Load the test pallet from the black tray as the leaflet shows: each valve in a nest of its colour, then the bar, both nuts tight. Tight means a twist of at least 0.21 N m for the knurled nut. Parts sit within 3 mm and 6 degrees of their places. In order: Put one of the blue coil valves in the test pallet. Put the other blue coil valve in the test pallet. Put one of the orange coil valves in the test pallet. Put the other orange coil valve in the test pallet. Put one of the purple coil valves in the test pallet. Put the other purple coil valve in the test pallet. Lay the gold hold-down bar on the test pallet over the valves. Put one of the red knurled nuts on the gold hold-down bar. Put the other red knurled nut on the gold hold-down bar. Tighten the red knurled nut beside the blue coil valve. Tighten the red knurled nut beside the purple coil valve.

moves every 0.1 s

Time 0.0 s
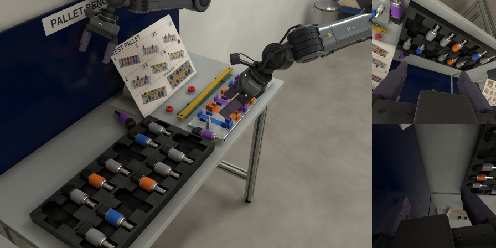C539 R416666545461585464585519452094e508640616 L527671478441580509479496402094e636613502

hold
R508498498
R522496495499499499500
R538492491498499497500
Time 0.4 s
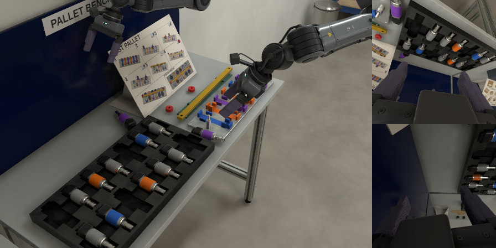C539 R423665544462585463586517452094e509640619 L527671478441580510479496402094e636613502

R553488486497499496500
R557488486497499496500
R554490487497499496500
R543492490498498496500
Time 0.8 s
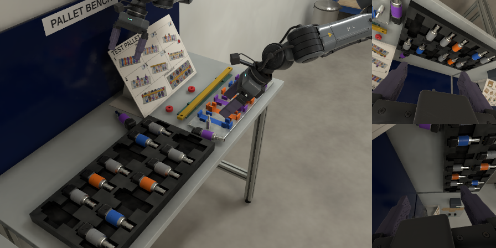C539 R447660538467585458587510453094e495639636 L527671478441580510479496402094e636613502

R530494493
R518496495499499498500
R506498498
R503500499500500499500
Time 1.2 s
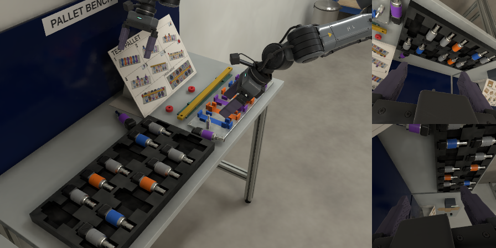C539 R453659537470585457588508453094e484637639 L527671478441580509479496402094e636613502

hold
hold
hold
B500500498
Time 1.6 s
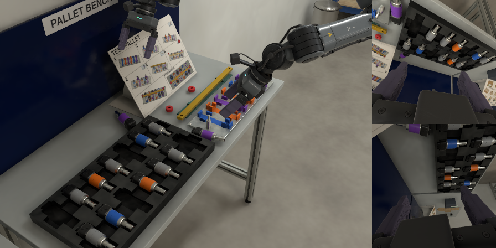C539 R453659537470585457588508453094e483637639 L527671478441580509479496402094e636613502

B499501492
B498503483
B496505474
B495506466
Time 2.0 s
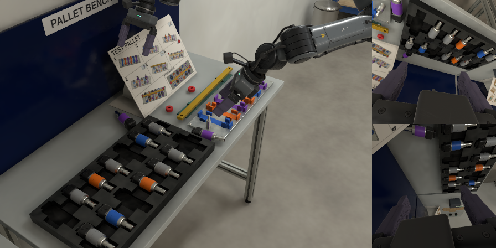C539 R451658544467585459585508448094e487637643 L522671480441580513473496404094e632613498

B494507459
B494508452
B493509446
B492510440
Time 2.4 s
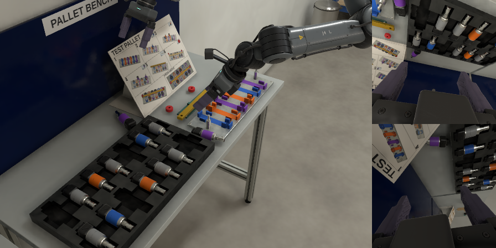C539 R449658561461585465576508436094e499637653 L509671487444580522458496409094e622613488

B492512434
B491513429
B491513426
B490513423
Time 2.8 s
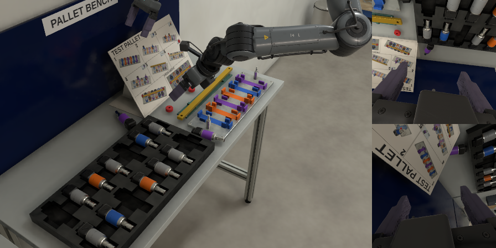C539 R451658585455585474560508420094e519637664 L493671501450580534439496421094e604613477

B490514421
B490514420
B490514420
B490514420
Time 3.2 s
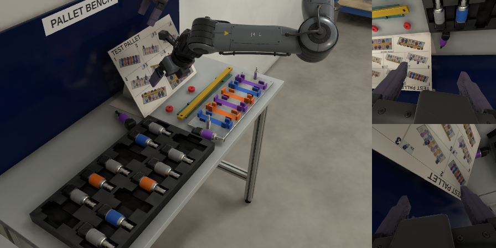C539 R459658612450585486539508408094e544637671 L478671519460580545422496438094e580613469

B490514421
B490513424
B491513427
B491512431
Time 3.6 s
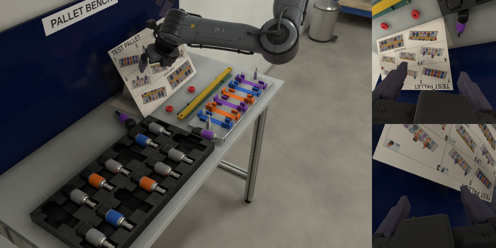C539 R472658634448585498516508402094e569637672 L470671539472580553409496458094e557613467

B492511436
B493510442
B493509448
B494508454
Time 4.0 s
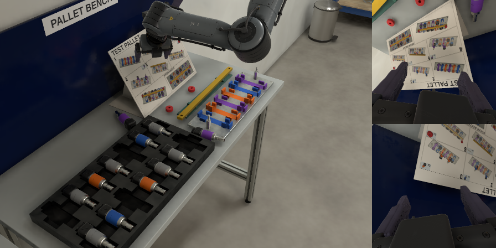C539 R485658648448585507499508400094e588637668 L466671555481580557403496474094e539613469

B495506461
B496505470
B497504478
B498503486
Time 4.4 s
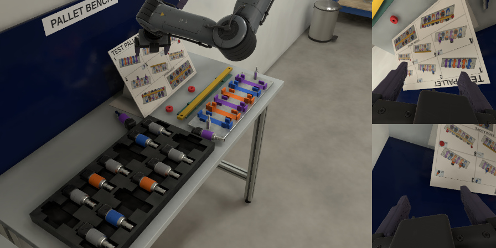C539 R492658654449585512490508401094e598637665 L466671563486580559402496483094e529613472

B499501494
hold
hold
R508504508503497498500 L499507491499496499464
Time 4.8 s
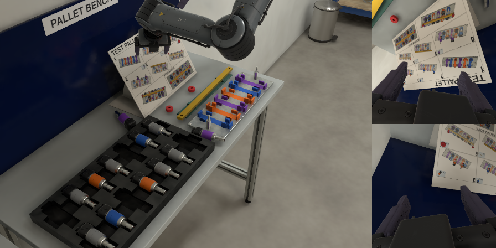C539 R493659655449585512490509401094e599637665 L466671564486580558402496482094e528613472

R517509516506493496500 L499515480497492497500
R526514525509489494500 L499524468496488496500
R532518533512486492500 L496529458495484496500
R537521538514484491500 L497533453495482496500
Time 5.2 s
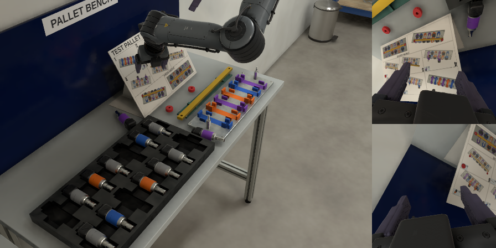C539 R505665668456588517511524403094e611637653 L465682548480584550407500463077e534611467

R539521540514483490500 L497534453495480496500
R540521539513483489500 L496534452496480497500e520500490
R539521541513483489500 L496534453496480498500e520501493
R539522540513483489500e503492464 L497534452497480498500e518501495
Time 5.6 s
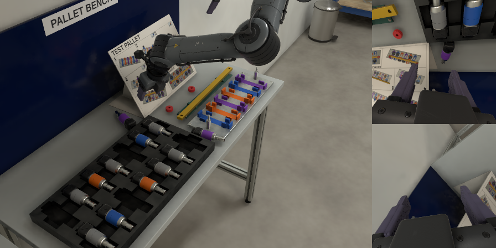C539 R522675685465590524540538417094e618634628 L464697527471588537423502436058e542611463

R539521539512483489500e506494483 L496532453497480499500
R540520540512483488500e506497495 L497529459497483500500
R540520540511483488500e505499502 L498524467498485500500
R538521539510483487500e508500511 L497517475499489500500
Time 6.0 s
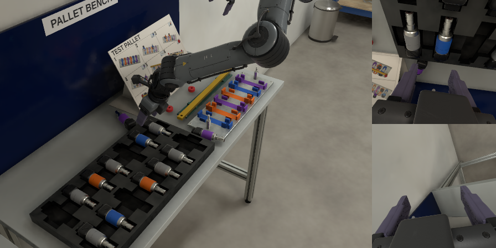C539 R540684703474591532567541438094e620632624 L462709510464590526441500419058e548612462

R538519539510483487500e514499520 L499512484499493500500
R533517534508485489500e516497522 L499506492
R528514528506488490500 L500502498500499501500
R520510521505491492500
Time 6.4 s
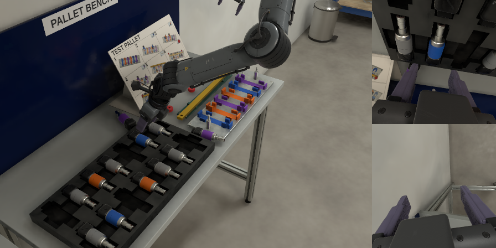C539 R553691717482591538585534459094e626631633 L462712507462589525445500417058e549613462

R514507514503494495500
R507504507
hold
R500500500501500500500
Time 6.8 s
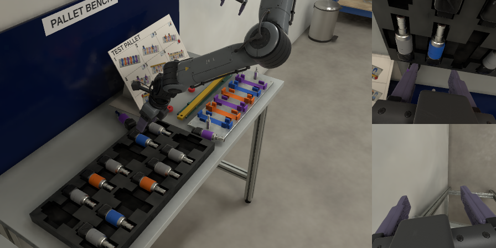C539 R556693720483591539587533463094e628631636 L462712507462589524445500417058e549613462

hold
hold
hold
R499505500e498506500 L500505500e499505500
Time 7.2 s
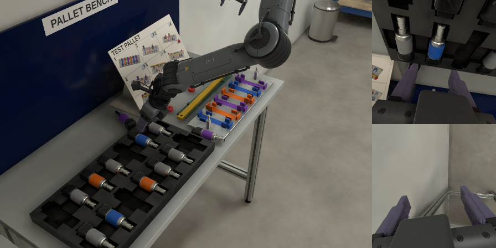C539 R556693720483590540587533463094e629630636 L462712507462589524445500417058e549613462

R500513500e498514500 L500513500e499513500
R500520500e500520500 L500520500e500520501
R500523500e500521501 L500523500e500522501
R500522500e500521501 L500522500e499521501
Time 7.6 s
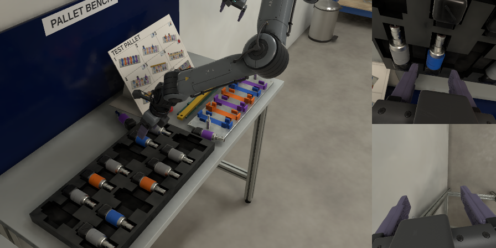C539 R556702720483590539587533463094e629638636 L462721507463589524445500417058e549621463

R500517500e499520499 L500517500e500519499
R500509500e499513499 L500509500e500511498
R500502499e500504500 L500502499e500503499
Re500499501
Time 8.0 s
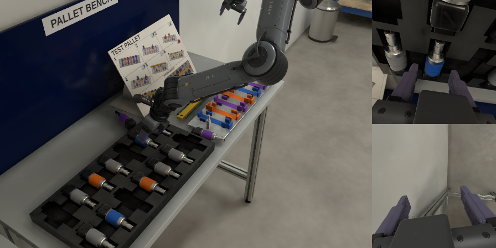C539 R556705720483590539587533463094e629643636 L462724507462589524445500417058e549626462

hold
hold
L496510504
L491520506
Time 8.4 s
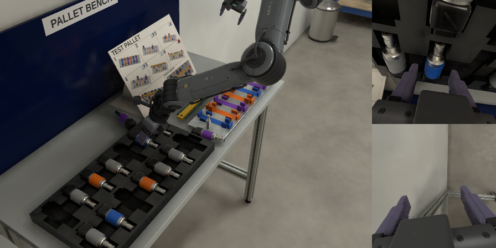C539 R556706720483590539587533463094e629643636 L461727508463589525445500417058e548627463

L490522508500499500500
L492518506
L496510503
hold
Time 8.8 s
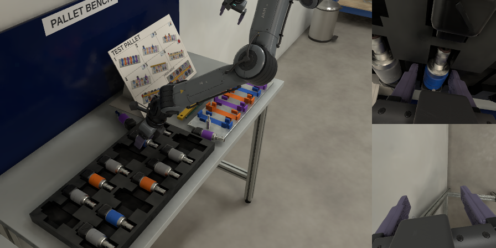C539 R556705720483590540587533463094e629643636 L458734510462589524446500416058e544631470

L500500499
hold
L500501500500500500460
L500500500500500500460
L500500500500500500460
hold
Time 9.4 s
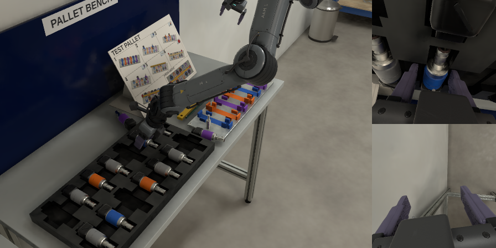C539 R556705720483590539587533463094e629643636 L458734510462589524446500416052e544631470

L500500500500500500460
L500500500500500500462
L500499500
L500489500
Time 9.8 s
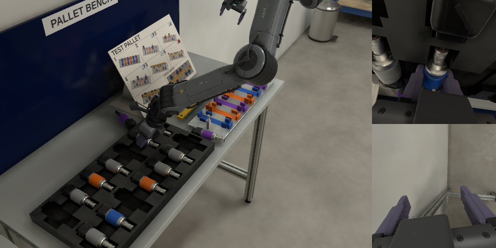C539 R556705720483590539587533463094e629643636 L458734510463590524446500416037e544631470

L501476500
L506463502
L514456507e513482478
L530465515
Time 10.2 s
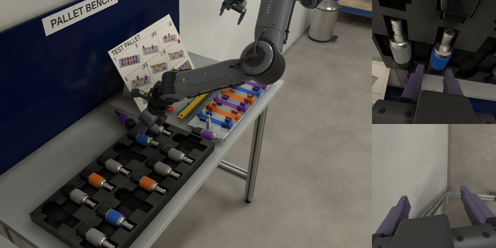C539 R556705720483590539587533463094e629643636 L461719511462589524446499416038e548625462

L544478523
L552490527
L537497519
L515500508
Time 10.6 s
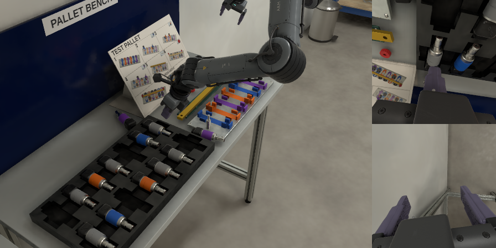C539 R556705720483590539587533463094e629643636 L480712521462590524446500416000e558620456

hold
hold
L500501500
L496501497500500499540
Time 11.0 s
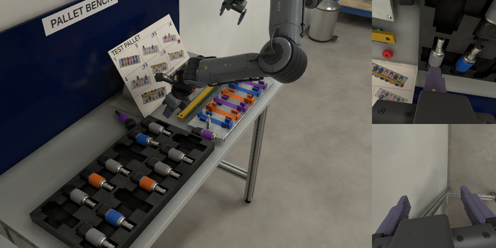C539 R556705720483590539587533463094e629643636 L480712521462589524446500416000e558620456

L490502490499500498540
L481504481498500497540
L473507474497500496540
L471510474497500496540
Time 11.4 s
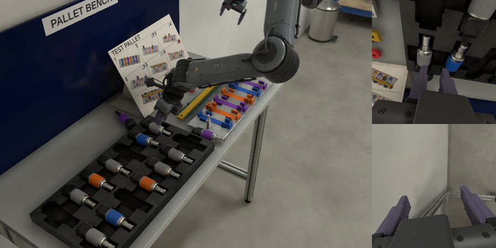C539 R556705720483590539587533463094e629643636 L472714513466592522446500416032e552620457

L474514479498500496500
L480516487499500497500
L486515493499500498500
L493510497
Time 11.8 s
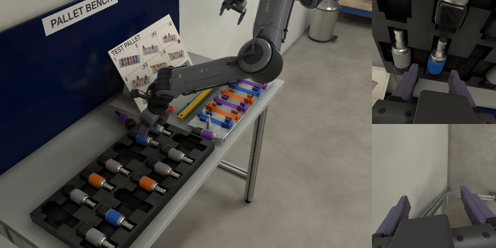C539 R556705720483590540587533463094e629643636 L463721507471593520445501416057e545624462

L497504498
hold
hold
hold
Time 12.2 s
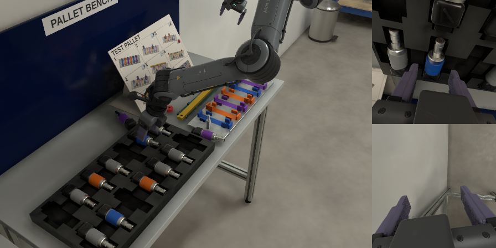C539 R556705720483590539587533463094e629643636 L462722506471594520445501416057e544625463

L497511503
L493521505
L493524506500500501500
L493520504
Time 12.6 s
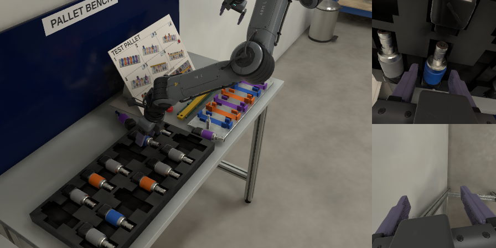C539 R556705720483590540587533463094e629643636 L460730508470593520445500416057e542628468

L497512502
hold
hold
hold
L500500500500500500460
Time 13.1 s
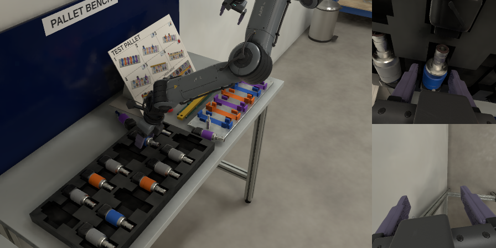C539 R556705720483590539587533463094e629643636 L459732508470593520445500416057e541630470

L500500500500500500460
L500500500500500500460
hold
hold
L500500501500500500460
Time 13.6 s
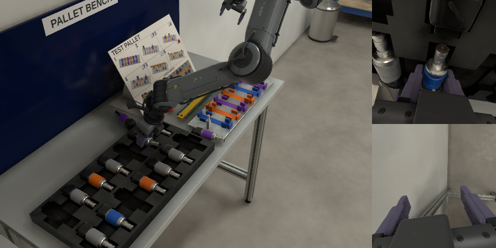C539 R556705720483590539587533463094e629643636 L459732508470593519445500416038e541630470

L500500501500500500490
L500500500500500500490
L500498500500500500490
L500487500e503497495
L502473501e506492488
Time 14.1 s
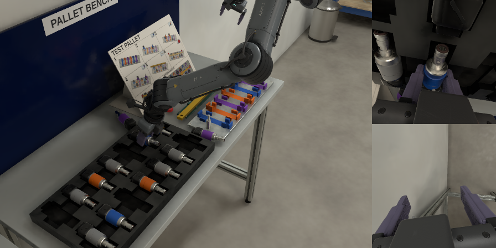C539 R556705720483590540587533463094e629643636 L459730509470593519446500416037e542629469

L512460505e512485479
L525455512e517481475
L541468521501500501500
L553484528501501502500
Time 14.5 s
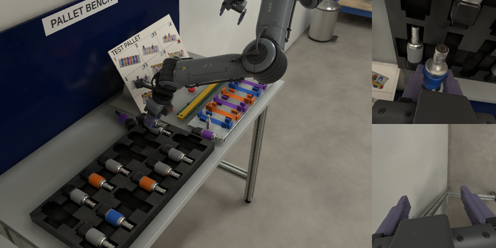C539 R556705720483590539587533463094e629643636 L470713514469593519446499416037e549622459

L559495532501501502500
L559498532502500503500
L558499531502500503500e533497495
L559500530501500503500
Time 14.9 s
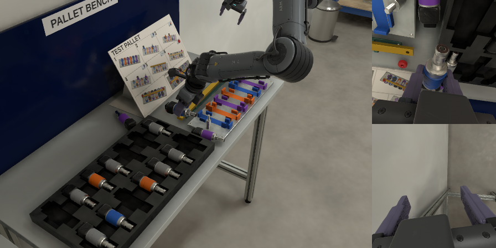C539 R556705720483590539587533463094e629643636 L496712528466591521445499416037e563619455

L559501531501500503500
L557503530502500502500
L547514524502500502500
L534525518
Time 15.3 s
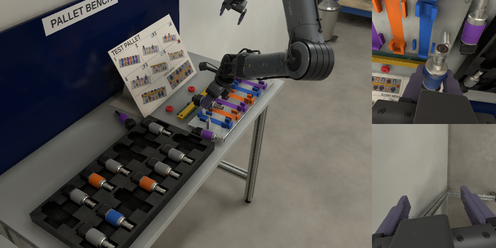C539 R556705720483590539587533463094e629643636 L520715541463590523445499416037e576622458

L520526511500500501500
L509521505
L503511501
L500503500
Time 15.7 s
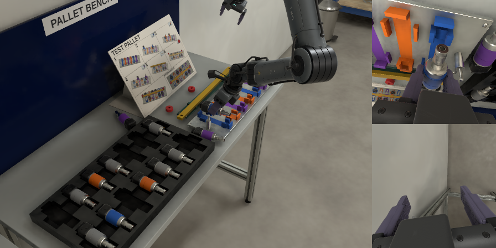C539 R556705720483590540587533463094e629643636 L526724544462590523445498416037e580627463

hold
hold
hold
L500507500502500501500e504502503
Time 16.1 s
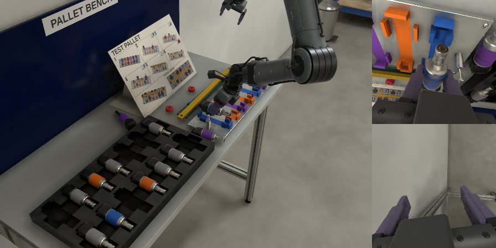C539 R556705720483590539587533463094e629643636 L525724544462589523445498416037e580627463

L499514500503500501500
L500516500
L500513500
L500512500
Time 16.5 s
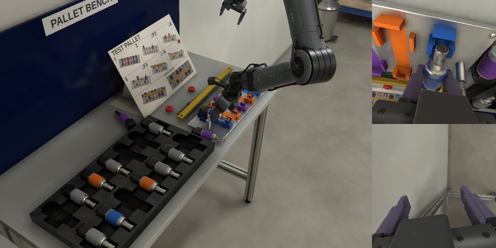C539 R556705720483590540587533463094e629643636 L525731544461589525445500416037e581629466

L500511500
L500506500
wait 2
L500500500500500500510
L500500500500500500508
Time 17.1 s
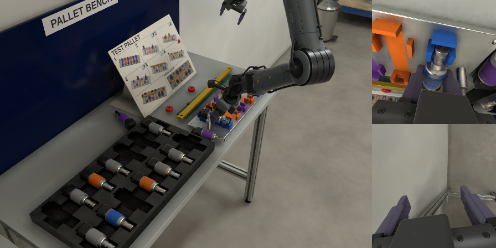C539 R556705720483590539587533463094e629643636 L525734544462589525445500416037e581631467

L500500500
hold
hold
hold
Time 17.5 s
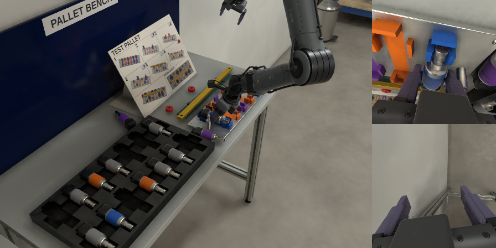C539 R556705720483590539587533463094e629643636 L525734544462589525445500416045e581631467

L501498499
L505489496
L508477492501499500500
L506466486503492497500
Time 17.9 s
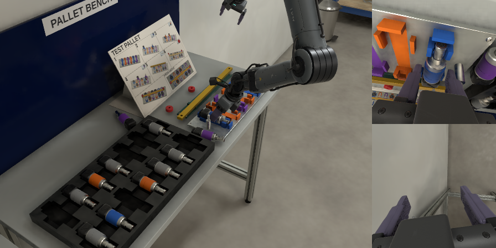C539 R556705720483590539587533463094e629643636 L527729543461589526446501416045e582627463

L500461481506483494512
L492466478508475492500e502474480
L486475475508468491500
L482483473508464491500
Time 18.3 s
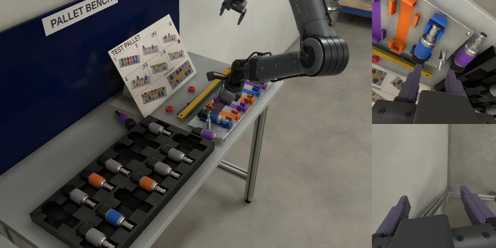C539 R556705720483590539587533463094e629643636 L525714533463590521480515403049e582616454

L480489472507462492500
L480492472507461493500
L480493473507461494500e511500503
L480493472507461496500e515504507
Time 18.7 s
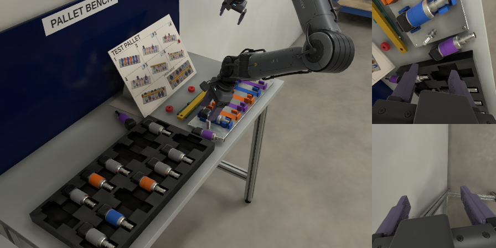C539 R556705720483590539587533463094e629643636 L516710520463592510538525411057e585613453

L481493472507461497500e516507509
L480493472506461498500e517511513
L479493472506461499500e518515518
L480493473507461501500e519519523
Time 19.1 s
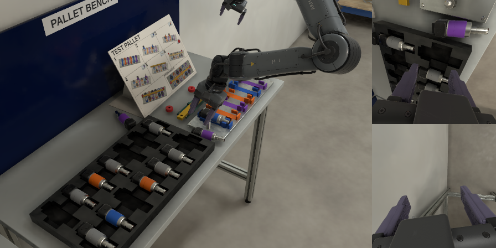C539 R556705720483590539587533463094e629643636 L507706508464593498582531451057e592618459

L480492473507461502500e519523528
L480492472508461503500
L479492472509461505500
L480492472509461506500
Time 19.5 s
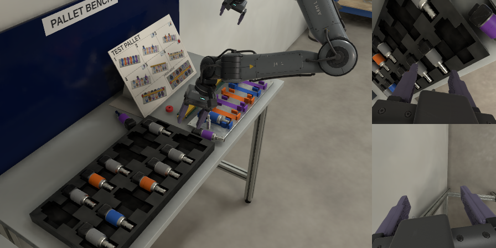C539 R556705720483590540587533463094e629643636 L499703495464592488592538510057e599628473

L480492473510462507500
L479492473511462508500
L479492473511462509500e494524540
L479491473511463510500
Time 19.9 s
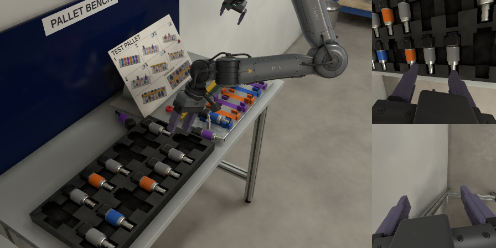C539 R556705720483590540587533463094e629643636 L490699483462590481564541565057e599640492

L479492473512463510500
L479491473513463511500
L479491473513463512500
L479492472512464512500
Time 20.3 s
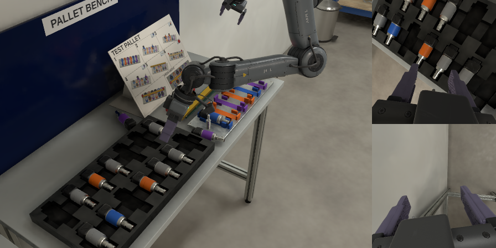C539 R556705720483590540587533463094e629643636 L481696471459588476511530595057e589648507

L479492472513465511500
L480491473514465510500
L481492476514466509500
L483493477514468507500
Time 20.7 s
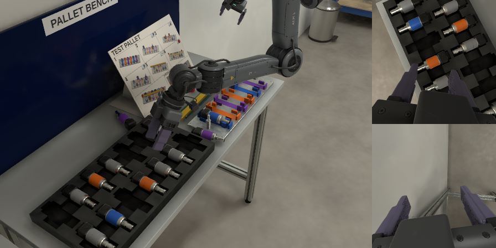C539 R556705720483590540587533463094e629643636 L472693459459587473456507590057e574652516

L484493477515469505500
L484493479515471504500
L485494480514472503500
L487495481513473501500
